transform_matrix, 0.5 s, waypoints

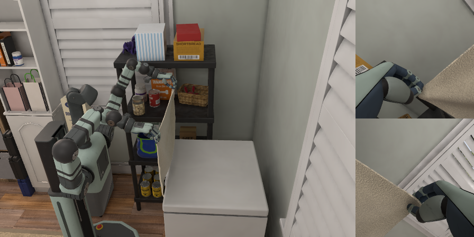R 428 -88 385, 48 6 -88, 87 -14 47, 0, tips 14 41 101, 18 54 105, 4 52 104, -10 48 102. L 452 441 385, 45 -6 -89, -89 -4 -45, 0, tips 13 -41 101, 19 -45 104, 4 -46 104, -11 -42 102. Camera 641 -1144 1127, -9 85 -51, 100 9 -3
right matrix: 0.098 0.873 0.478 0.428 0.988 -0.144 0.061 -0.088 0.122 0.466 -0.876 0.385; gripper: 0.000; thumb: 0.014 0.041 0.101; index: 0.018 0.054 0.105; middle: 0.004 0.052 0.104; ring: -0.010 0.048 0.102
left matrix: 0.012 -0.893 0.450 0.452 -0.997 -0.044 -0.062 0.441 0.076 -0.448 -0.891 0.385; gripper: 0.000; thumb: 0.013 -0.041 0.101; index: 0.019 -0.045 0.104; middle: 0.004 -0.046 0.104; ring: -0.011 -0.042 0.102

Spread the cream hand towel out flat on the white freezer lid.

right matrix: 0.098 0.873 0.478 0.429 0.988 -0.145 0.061 -0.081 0.122 0.466 -0.876 0.380; thumb: 0.015 0.049 0.097; index: 0.017 0.044 0.102; middle: 0.004 0.048 0.103; ring: -0.010 0.050 0.102
left matrix: 0.011 -0.893 0.450 0.452 -0.997 -0.044 -0.062 0.447 0.075 -0.448 -0.891 0.382; thumb: 0.015 -0.048 0.097; index: 0.017 -0.038 0.101; middle: 0.004 -0.042 0.102
